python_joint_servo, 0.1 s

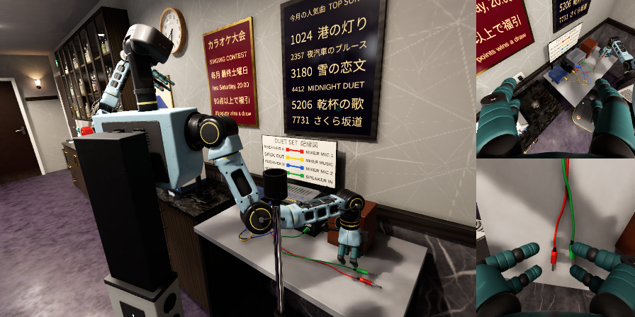R joints -6 18 54 83 11 -93 -44, 228 -606 59, -6 -7 -100, 98 -17 -4, 39, tips 19 -28 112, 19 27 112, -19 28 112, -19 -27 112. L joints 102 58 -44 80 -63 103 -112, 467 265 697, 33 -68 -66, -90 -43 0, 112, tips 19 66 131, 19 -66 131, -19 -66 131, -19 66 131. Torso joints 849. Base. Camera -527 -589 651, 86 43 -28, 42 -90 -8
right.servo_j([-0.103, 0.316, 0.936, 1.452, 0.187, -1.624, -0.760])
right.gripper.move(0.039)
right.move_thumb(0.019, -0.028, 0.112)
right.move_index(0.019, 0.027, 0.112)
right.move_middle(-0.019, 0.028, 0.112)
right.move_ring(-0.019, -0.027, 0.112)
left.servo_j([1.776, 1.010, -0.766, 1.402, -1.101, 1.802, -1.957])
left.gripper.move(0.112)
left.move_thumb(0.019, 0.066, 0.131)
left.move_index(0.019, -0.066, 0.131)
left.move_middle(-0.019, -0.066, 0.131)
left.move_ring(-0.019, 0.066, 0.131)
torso.move(0.849)
base.move(0.000, 0.000, 0.000)

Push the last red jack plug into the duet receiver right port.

right.servo_j([-0.066, 0.373, 1.013, 1.294, 0.251, -1.579, -0.782])
right.move_thumb(0.019, -0.027, 0.112)
right.move_index(0.019, 0.028, 0.112)
left.servo_j([1.776, 1.009, -0.767, 1.401, -1.101, 1.802, -1.958])
